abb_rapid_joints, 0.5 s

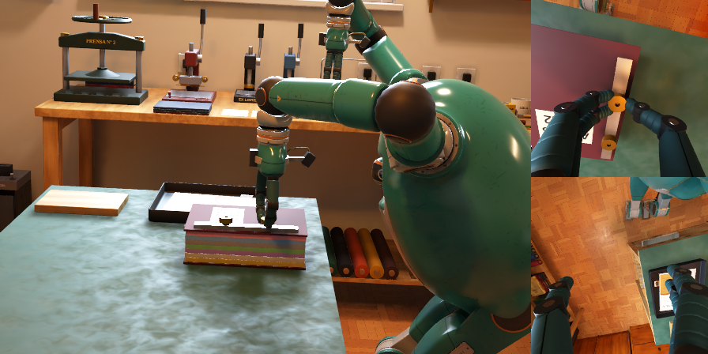R joints 136 89 -54 125 136 -112 -10, 308 -226 281, 0 0 -100, 0 100 0, 126, tips 0 -75 146, 12 74 147, -12 74 147. L joints 99 118 -63 134 110 -84 -29, 346 364 97, 1 0 -100, -33 94 0, 13, tips 0 15 144, 12 -15 145, -12 -15 145. Torso joints 367. Base. Camera 79 1731 538, 19 -95 -25, -98 -21 5
T_ROB_R: MoveAbsJ [136.1,88.8,-54.0,125.0,136.4,-111.8,-9.9], vmax, fine, tool0;
T_ROB_R: g_MoveTo 126.1;
T_ROB_R: Set_thumb [0.0,-74.9,145.6];
T_ROB_R: Set_index [11.5,73.6,146.7];
T_ROB_R: Set_middle [-11.5,73.6,146.7];
T_ROB_L: MoveAbsJ [99.1,118.2,-62.7,133.7,110.2,-84.4,-28.7], vmax, fine, tool0;
T_ROB_L: g_MoveTo 13.0;
T_ROB_L: Set_thumb [0.0,14.9,143.6];
T_ROB_L: Set_index [11.5,-15.4,145.3];
T_ROB_L: Set_middle [-11.5,-15.0,145.2];
Set_torso [367.0];
Set_base [0.0,0.0,0.0];

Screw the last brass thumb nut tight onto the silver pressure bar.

T_ROB_R: MoveAbsJ [136.0,88.9,-54.0,125.1,136.4,-111.8,-10.0], vmax, fine, tool0;
T_ROB_L: MoveAbsJ [98.3,117.8,-61.6,133.6,110.2,-84.3,-90.9], vmax, fine, tool0;
T_ROB_L: g_MoveTo 0.0;
T_ROB_L: Set_thumb [0.0,-15.2,125.7];
T_ROB_L: Set_index [11.5,8.7,134.2];
T_ROB_L: Set_middle [-11.5,9.3,133.3];
